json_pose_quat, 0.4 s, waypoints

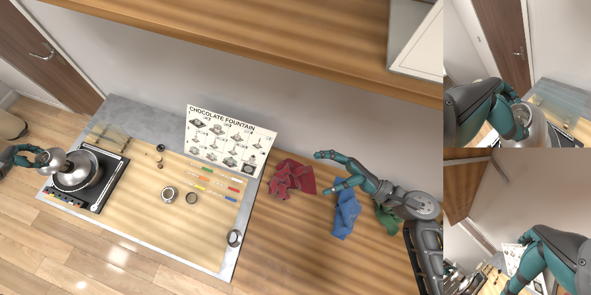R 357 -309 424, -1 94 -34, 100 1 1, 96, tips 15 -12 123, 21 106 124, 4 106 125, -13 107 122. L 447 684 310, 23 -27 -94, -77 -64 -1, 50, tips 15 -11 124, 24 -76 125, 6 -77 125, -10 -44 56. Base. Head 0 68. Camera 217 0 984, 37 0 -93, 0 -100 0
{"right": {"position": [0.357, -0.309, 0.424], "rotation": [0.405, -0.573, -0.586, -0.407], "gripper": 0.096, "thumb": [0.015, -0.012, 0.123], "index": [0.021, 0.106, 0.124], "middle": [0.004, 0.106, 0.125], "ring": [-0.013, 0.107, 0.122]}, "left": {"position": [0.447, 0.684, 0.310], "rotation": [0.072, 0.891, -0.418, 0.165], "gripper": 0.050, "thumb": [0.015, -0.011, 0.124], "index": [0.024, -0.076, 0.125], "middle": [0.006, -0.077, 0.125], "ring": [-0.010, -0.044, 0.056]}, "base": [0.000, 0.000, 0.000], "head": [-0.002, 1.190]}

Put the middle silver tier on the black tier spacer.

{"right": {"position": [0.357, -0.309, 0.425]}, "left": {"position": [0.448, 0.685, 0.275], "rotation": [0.067, 0.891, -0.419, 0.160], "gripper": 0.035, "thumb": [0.018, -0.035, 0.121], "index": [0.023, -0.065, 0.123], "middle": [0.006, -0.064, 0.121]}, "base": [0.000, 0.000, -0.001], "head": [-0.005, 1.190]}
